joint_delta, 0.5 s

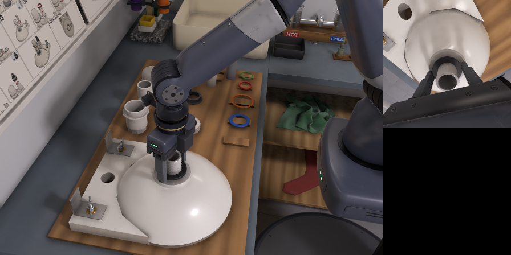R joints -21 45 82 0 53 43, 516 175 877, 0 0 -100, -37 -93 0, 65. Torso joints 490. Base. Camera 364 744 1494, 14 -75 -65, -98 -21 2

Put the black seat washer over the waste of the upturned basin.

R500505502499494501515 B500500500
